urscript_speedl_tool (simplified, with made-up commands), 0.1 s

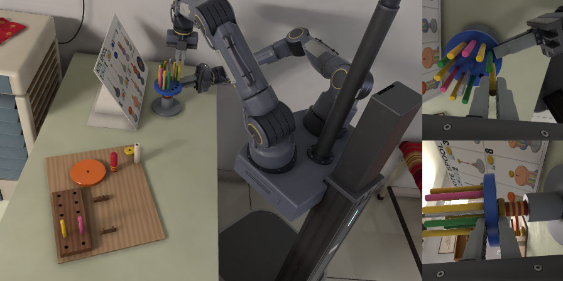R 19 991 1353, -87 0 -49, 0 100 0, 14. L 5 880 1331, 1 100 0, 100 -1 4, 8. Base. Camera 1100, 10 69 72, 99 -14 0

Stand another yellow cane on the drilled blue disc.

right: speedl(in_tool([0.000, 0.000, 0.000, 0.00, 0.00, 0.00]), a=5)
right: rq_move(255)
left: speedl(in_tool([-0.006, -0.001, 0.034, 0.06, 0.00, 0.00]), a=5)
left: rq_move(255)
set_base([0.000, 0.000, 0.00])
